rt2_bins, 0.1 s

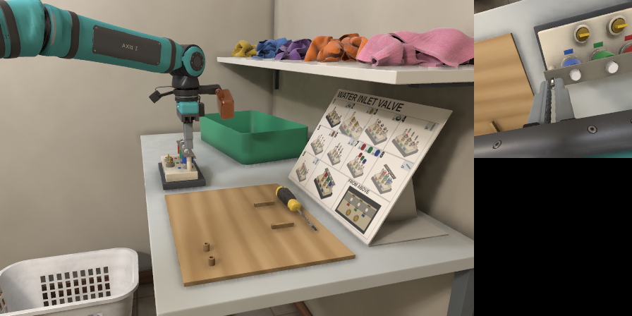R 768 221 126, 0 0 -100, 32 95 0, 7. Camera 323 -680 376, 54 80 -28, 83 -56 -1

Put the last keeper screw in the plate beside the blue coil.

0 128 128 127 128 128 128 254
